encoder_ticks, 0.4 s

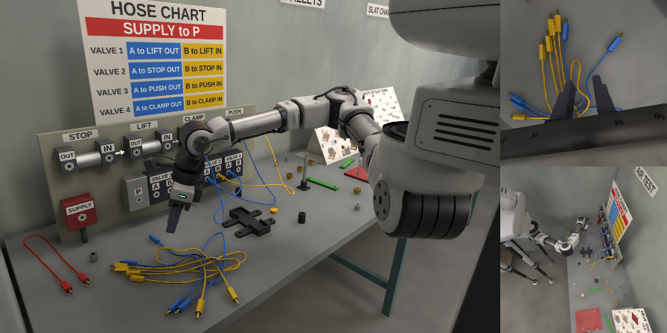R joints 44 102 -95 116 -87 64 16, 709 159 96, 18 24 -95, 84 -55 2, 27. Torso joints 612. Base. Camera 100 468 504, 69 -63 -36, -67 -74 2
2550,3203,971,3368,1054,2776,2226,27,612,0,0,2048

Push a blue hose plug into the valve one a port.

2569,3179,922,3447,766,2700,2657,27,612,0,0,2048
